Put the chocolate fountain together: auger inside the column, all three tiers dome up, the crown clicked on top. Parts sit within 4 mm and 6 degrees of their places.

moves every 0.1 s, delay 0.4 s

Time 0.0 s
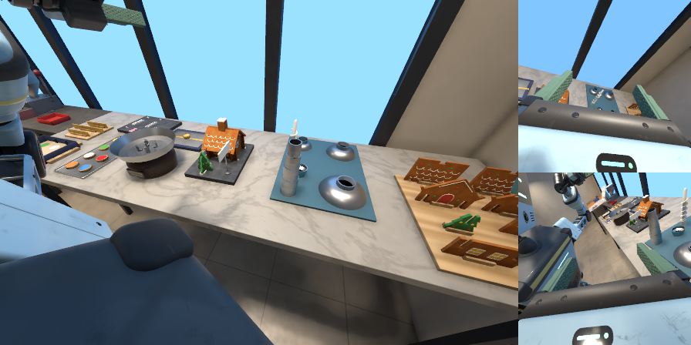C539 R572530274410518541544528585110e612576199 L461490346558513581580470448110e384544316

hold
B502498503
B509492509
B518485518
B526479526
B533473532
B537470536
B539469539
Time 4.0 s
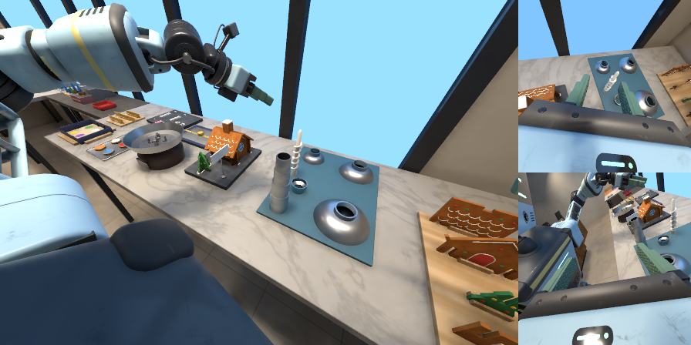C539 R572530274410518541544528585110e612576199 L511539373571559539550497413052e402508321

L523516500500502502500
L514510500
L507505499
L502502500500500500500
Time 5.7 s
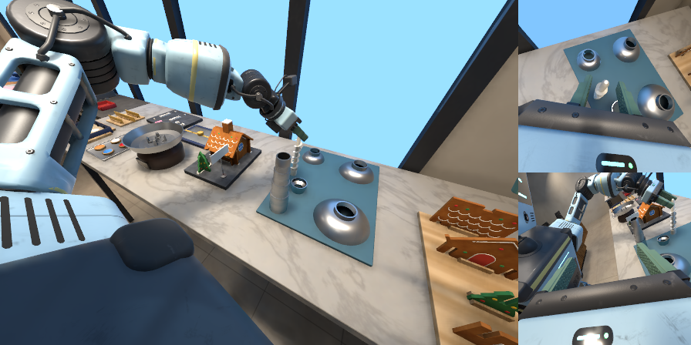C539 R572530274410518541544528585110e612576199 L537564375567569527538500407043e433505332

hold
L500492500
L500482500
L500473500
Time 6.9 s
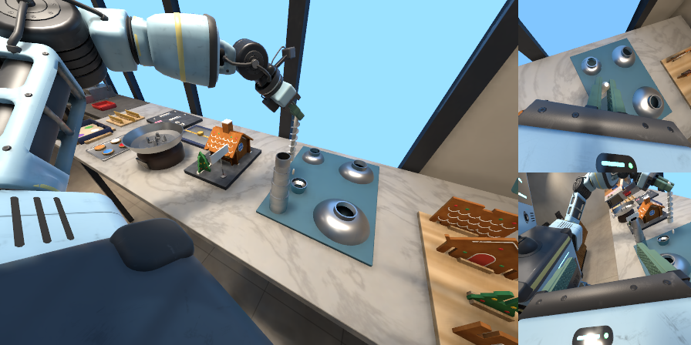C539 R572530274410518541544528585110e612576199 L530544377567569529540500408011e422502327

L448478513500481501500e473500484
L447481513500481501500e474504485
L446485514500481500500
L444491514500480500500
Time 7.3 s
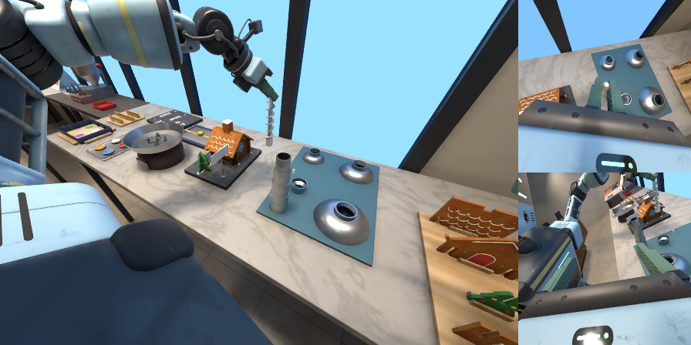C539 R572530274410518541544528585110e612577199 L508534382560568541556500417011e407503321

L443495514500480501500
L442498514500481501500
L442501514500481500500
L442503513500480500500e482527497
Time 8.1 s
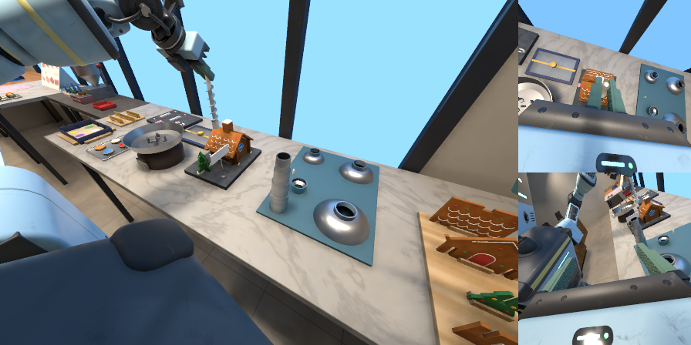C539 R572530274410518541544528585110e612576199 L461526394530569566592499460011e387516312

L442503512500481501500e507550516
L444504512500483501500e516554521
L443506512500486501500e515541515
L446506510500490501500
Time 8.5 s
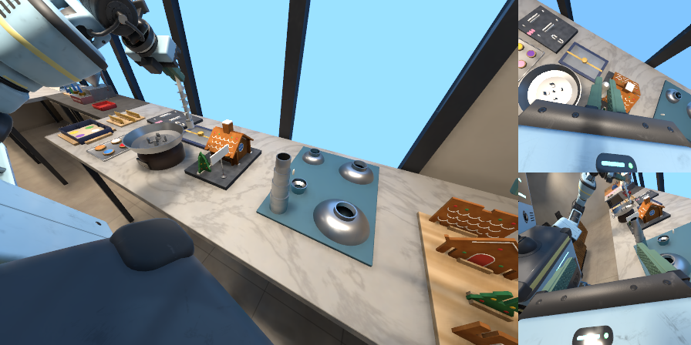C539 R572530274410518541544528585110e612577199 L436527400510569572599500486011e383531314

L452507508500494501500
L467512506
L482517505
L492514503
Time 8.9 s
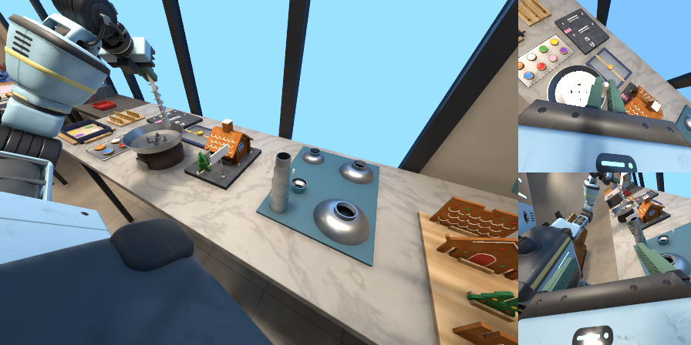C539 R572530274410518541544528585110e612576199 L411529405495569572600499508011e388549320

L497508500
L499503499
hold
hold
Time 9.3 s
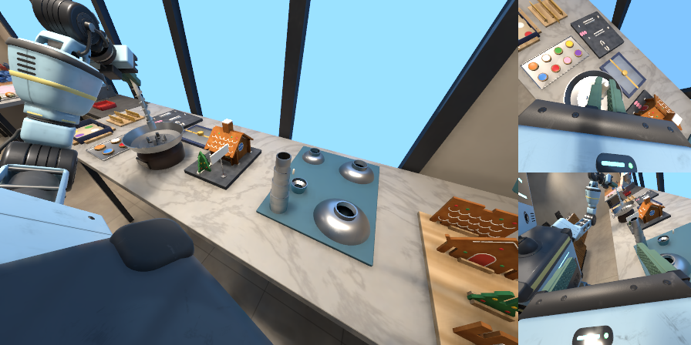C539 R572530274410518541544528585110e612576199 L400535407492569572599500511011e391557321

L499503501
L499506501e499503498
L500508501500500499500e498504497
L500507501e498504497
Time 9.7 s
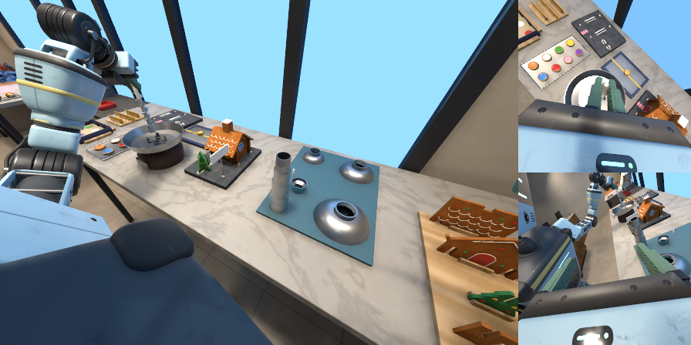C539 R572530274410518541544528585110e612576199 L399536407491569572599500512011e391558321

L499508501e499505498
L499508501
L500509500
L500510500
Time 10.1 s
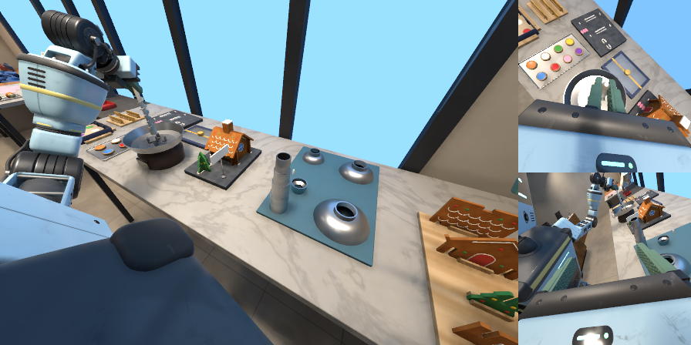C539 R572530274410518541544528585110e612576199 L399540408492569572599499512011e390560320

L500512500
L500511500
L500510500
L500507500e499504497
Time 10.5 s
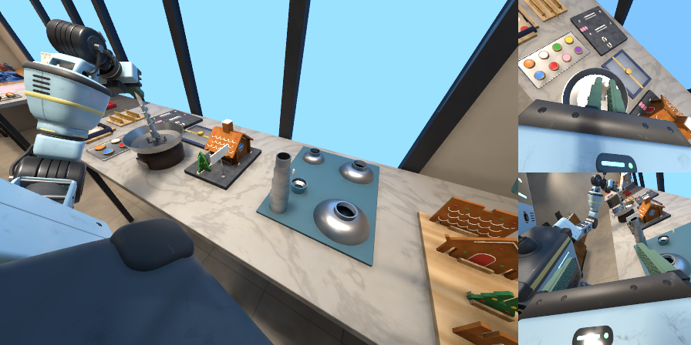C539 R572530274410518541544528585110e612576199 L399543408492569572599499512011e391563319

L500504500e498502497
Le498500498
hold
hold
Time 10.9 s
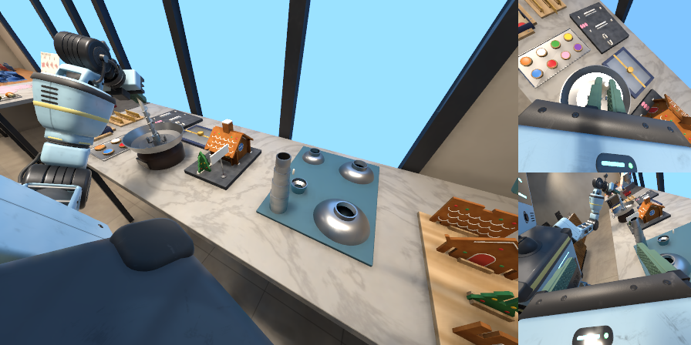C539 R572530274410518541544528585110e612576199 L399548408492569572599499512011e391567318

L501501500500500500528
hold
hold
hold
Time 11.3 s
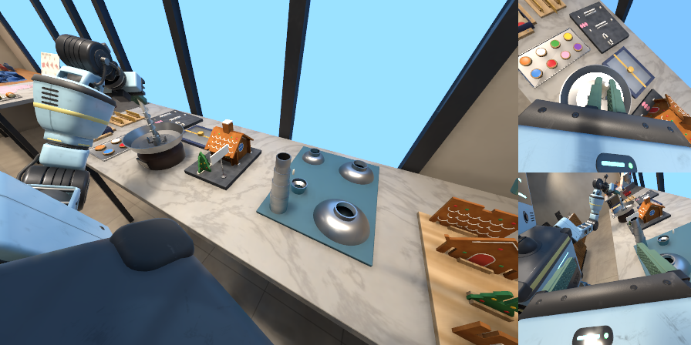C539 R572530274410518541544528585110e612577199 L399548408492569572599499512011e391567318

hold
hold
hold
hold
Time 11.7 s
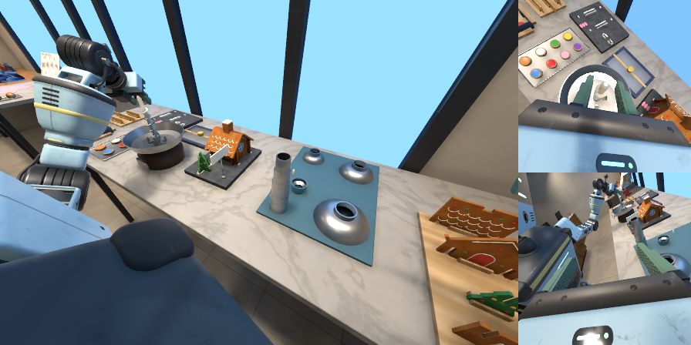C539 R572530274410518541544528585110e612577199 L399548408492569572599499512039e391567318

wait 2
L500493493
L502486485500500500503
L509481477e491491495
L519482471500501500504e489490494
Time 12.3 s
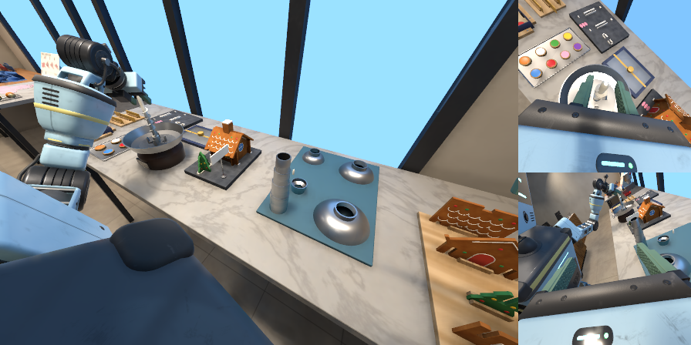C539 R572530274410518541544528585110e612577199 L399548408492569572599499512039e391567318

L531489470499504500500e491494494
L542499473499507499500e494498495
L546504475499512499500
L546505476499516500504
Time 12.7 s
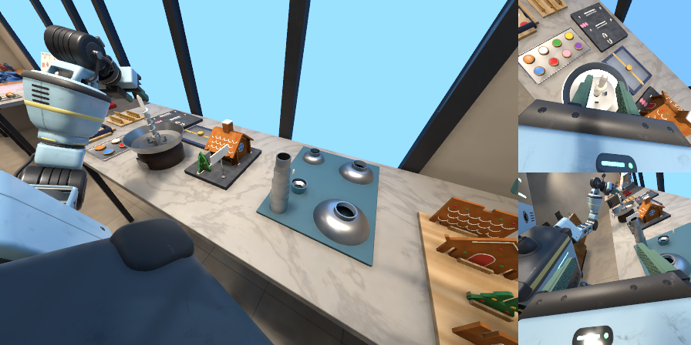C539 R572530274410518541544528585110e612577199 L401542400492569572599499512044e388565316

L543505478499518500500
L541505479500519500500
L540504479500519500500e500503499
L540504479499518500505
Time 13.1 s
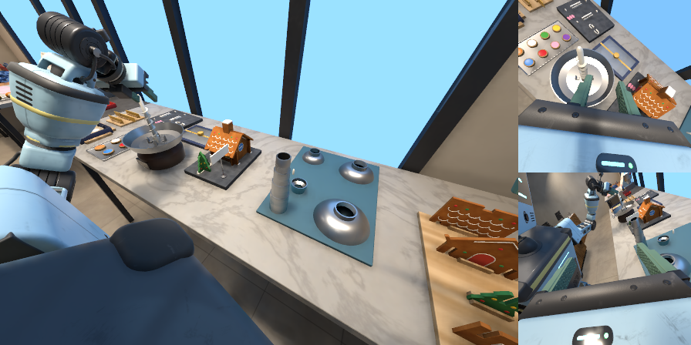C539 R572530274410518541544528585110e612576199 L419541389502569572600499499048e387565315

L539504479499518500500
L539504479499519499500
L539503479499519499500
L538503479500518500504
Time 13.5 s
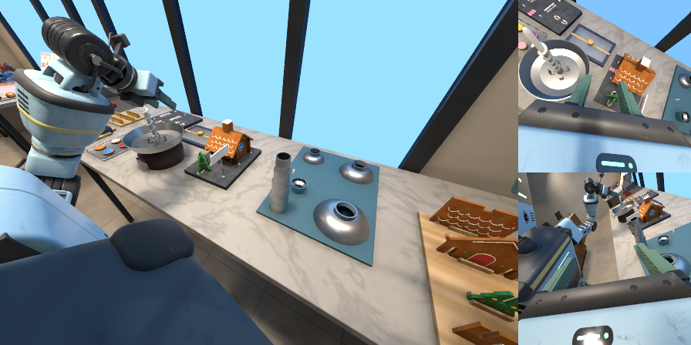C539 R572530274410518541544528585110e612576199 L436543379520569569596500472053e387566315

L538504478500518500500
L538504478499519500500
L538503478499519500500
L538503478500518499504
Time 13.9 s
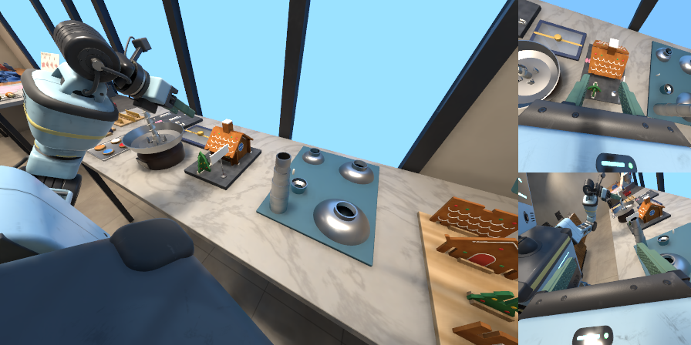C539 R572530274410518541544528585110e612576199 L453544370538570561585500447057e388565316

L537504478500518499500
L537504478500518500503
L537503478500518500500
L537503477500519500500
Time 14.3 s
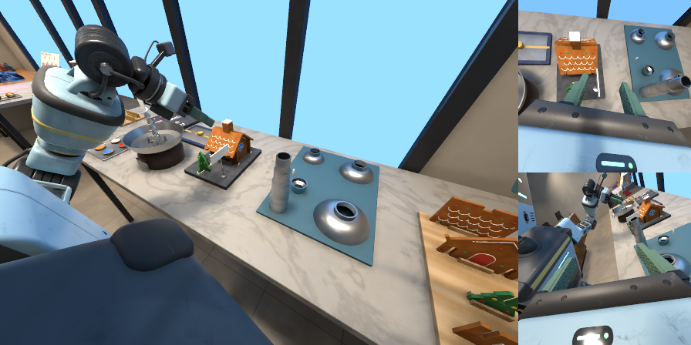C539 R572530274410518541544528585110e612576199 L470546360552570548567501426061e388560317

L537503477499518499500
L537503478499516499500e501423491
L538503478500514500500e516431497
L540503478500512500500e526444503
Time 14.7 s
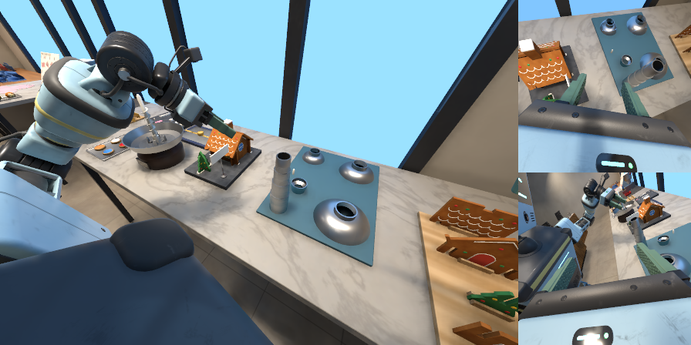C539 R572530274410518541544528585110e612576199 L486548350563571532545501411064e386544318

L535503481500508499500e527458504
L527502485500504499500e523470503
L517501490
L510501495
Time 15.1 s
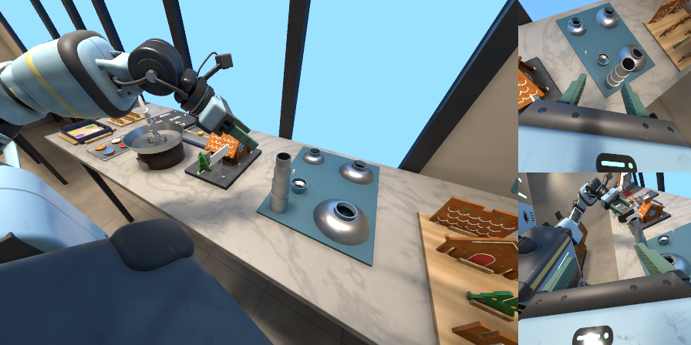C539 R572530274410518541544528585110e612577199 L504550339568571515521500402064e391514316

hold
L501500500
hold
hold
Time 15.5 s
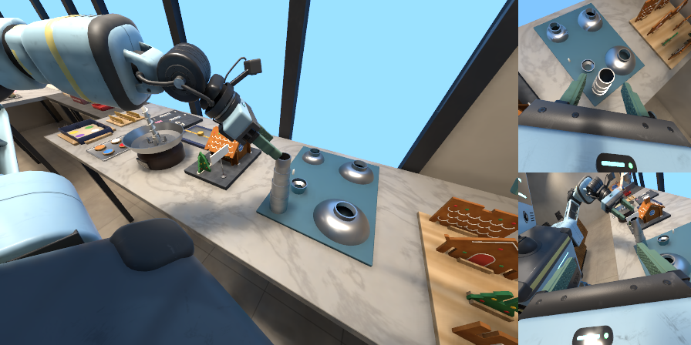C539 R572530274410518541544528585110e612577199 L512551334569571512518500402064e398505317

L505509501
L510518502
L513524503
L513523503
L510518502
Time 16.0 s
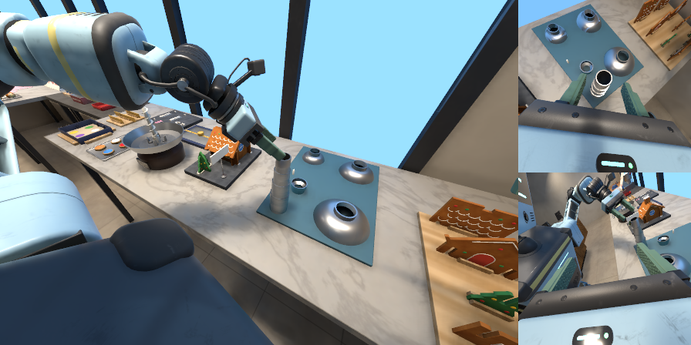C539 R572530274410518541544528585110e612577199 L513551334570571513518500402064e400504317

L506512500501500500460
L503506500501500500460
L501502500500500500460
L500500501500500500460
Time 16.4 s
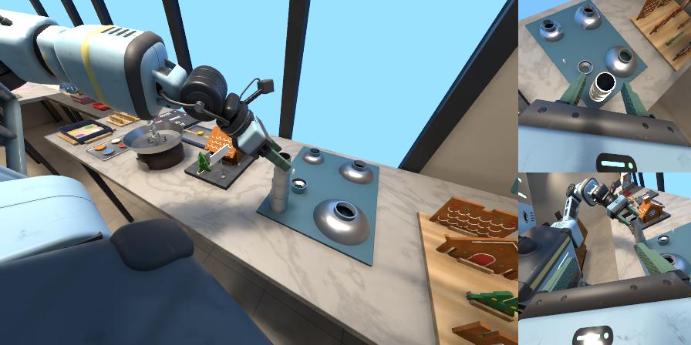C539 R572530274410518541544528585110e612576199 L519560335569571512518500402064e407500320

hold
hold
L500490500500500500500
L498478502
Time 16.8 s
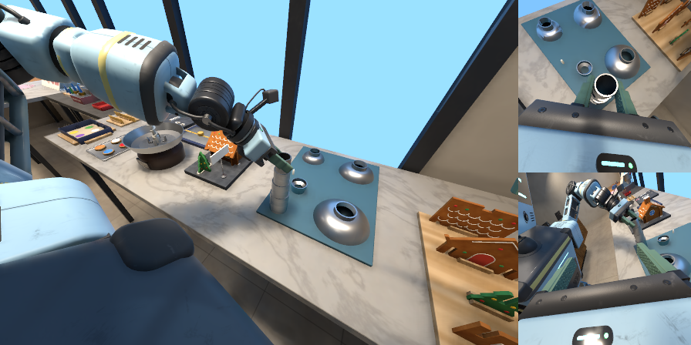C539 R572530274410518541544528585110e612576199 L520563335570571513518500402036e409500320

L492465507
L485458513500499499500
L476458521500497499500
L470463527500495499500
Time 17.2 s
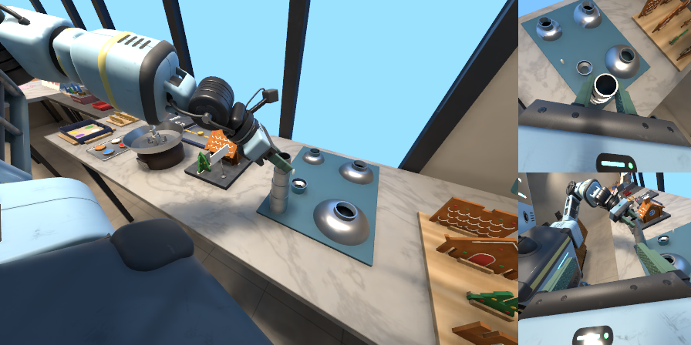C539 R572530274410518541544528585110e612576199 L520560335569571513518500402036e407500319

L468466529500492499500
L467466530500489500500
L466467531501487500500
L464468532501486500500e488508494
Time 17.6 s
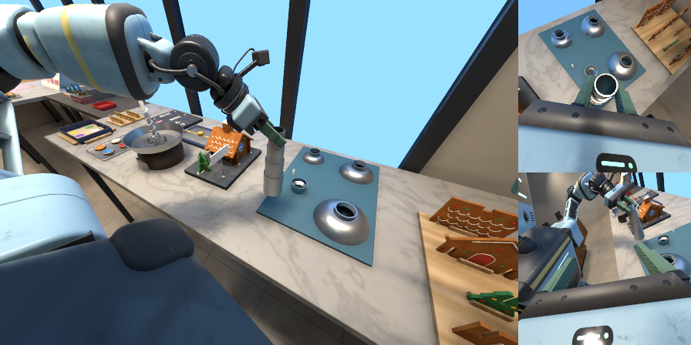C539 R572530274410518541544528585110e612577199 L512544342569571514521500402036e397506317

L462471532500486500500
L460474533500485499500
L458478532500485499500
L456482532500485500500
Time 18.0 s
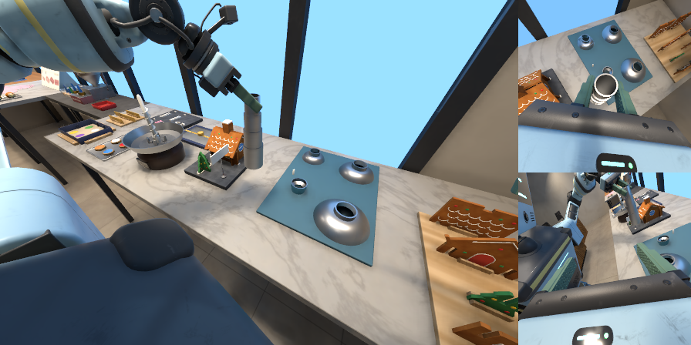C539 R572530274410518541544528585110e612576199 L497530355566571525536500407036e391510313

L454484531501485500500
L452484530501485500500
L452484529500485500500
L452483528500485500500
